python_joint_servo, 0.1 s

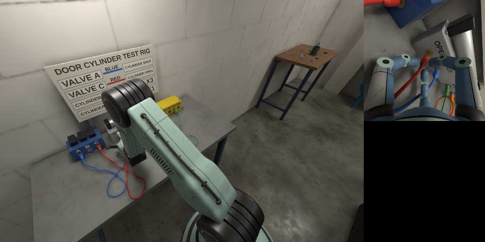R joints 5 49 116 10 -56 58, 628 -94 43, 88 -22 -41, -1 -89 46, 20, tips 0 -19 133, 15 9 132, -15 9 133. Torso joints 305. Base. Camera 19 143 704, 44 -59 -68, -80 -59 0
arm.servo_j([0.087, 0.848, 2.023, 0.174, -0.974, 1.012])
arm.gripper.move(0.020)
arm.move_thumb(0.000, -0.019, 0.133)
arm.move_index(0.015, 0.009, 0.132)
arm.move_middle(-0.015, 0.009, 0.133)
torso.move(0.305)
base.move(0.000, 0.000, 0.000)

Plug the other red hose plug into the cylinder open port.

arm.servo_j([0.078, 0.882, 2.044, 0.186, -1.096, 1.021])
arm.move_thumb(0.000, -0.018, 0.133)
arm.move_index(0.015, 0.009, 0.133)
